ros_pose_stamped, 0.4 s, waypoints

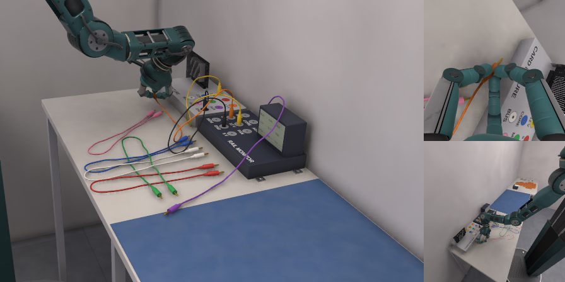R 531 20 46, 44 46 -77, 89 -32 32, 7, tips 0 -13 152, 8 5 150, -12 7 152. Base. Camera -589 -1072 677, 71 54 -45, 63 -77 6
pose: {position: {x: 0.5312, y: 0.0199, z: 0.0465}, orientation: {x: -0.740, y: -0.581, z: -0.336, w: 0.048}}
gripper: {position: 0.0073}
thumb: {thumb_x: 0.0000, thumb_y: -0.0129, thumb_z: 0.1519}
index: {index_x: 0.0080, index_y: 0.0046, index_z: 0.1500}
middle: {middle_x: -0.0119, middle_y: 0.0069, middle_z: 0.1520}
base: {forward: 0.0000, left: 0.0000, turn_left: 0.000}

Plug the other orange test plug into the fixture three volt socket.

pose: {position: {x: 0.5360, y: 0.0109, z: 0.0614}, orientation: {x: -0.856, y: -0.388, z: -0.342, w: -0.034}}
gripper: {position: 0.0000}
thumb: {thumb_x: 0.0000, thumb_y: -0.0097, thumb_z: 0.1509}
index: {index_x: 0.0078, index_y: 0.0042, index_z: 0.1498}
middle: {middle_x: -0.0091, middle_y: 0.0050, middle_z: 0.1501}
base: {forward: -0.0001, left: 0.0000, turn_left: 0.000}
